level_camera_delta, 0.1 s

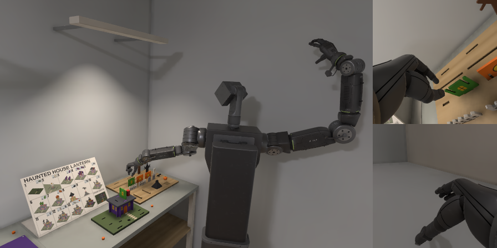R 622 -141 1185, -16 6 99, -45 -89 -2, 81, tips 13 -10 103, 18 89 104, 3 90 105, -11 90 102, -24 88 86. L -354 713 1524, -21 97 -9, 88 15 -45, 6, tips 12 -26 105, 13 -53 106, 5 -37 62, -9 -34 55, -18 -33 50. Base. Camera 818, 1 21 98, 100 -6 0

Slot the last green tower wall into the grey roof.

R500500500i500500500m500500500r500500500l500500500 L503516515500509491501t500501499i500500500m500500500r500500500l500501499 B500500500
